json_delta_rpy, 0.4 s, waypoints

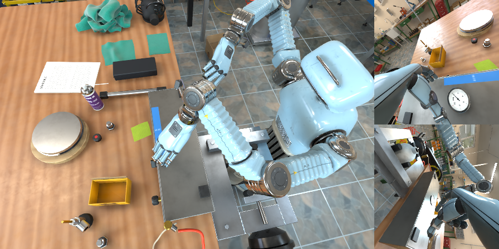R 486 -199 1027, 60 -22 -77, 30 95 -4, 29, tips 17 52 128, 16 126 127, 6 68 81, -9 63 71, -20 61 62. L 653 36 998, -32 -19 -93, -80 -47 37, 108, tips 17 -17 124, 25 -161 125, 6 -161 124, -12 -162 119, -28 -159 99. Camera 673 284 1630, -11 -44 -89, -98 19 3

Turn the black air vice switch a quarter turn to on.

{"right": {"position": {"x": -0.2, "y": -0.3, "z": 0.0}, "thumb": {"thumb_x": -0.6, "thumb_y": -0.8, "thumb_z": 0.1}, "index": {"index_x": 0.0, "index_y": -0.2, "index_z": 0.0}, "middle": {"middle_x": 0.1, "middle_y": 0.4, "middle_z": 0.0}, "ring": {"ring_x": -0.1, "ring_y": 0.0, "ring_z": -0.2}, "little": {"little_x": 0.5, "little_y": 0.1, "little_z": 0.3}}, "left": {"position": {"x": 42.2, "y": -14.8, "z": -12.6}, "rotation": {"roll": -3.8, "pitch": 6.4, "yaw": 8.9}, "thumb": {"thumb_x": -0.1, "thumb_y": -0.2, "thumb_z": 0.1}, "middle": {"middle_x": -0.1, "middle_y": -0.5, "middle_z": 0.8}, "ring": {"ring_x": 0.0, "ring_y": 0.7, "ring_z": -0.1}, "little": {"little_x": -0.7, "little_y": -0.9, "little_z": -0.2}}}
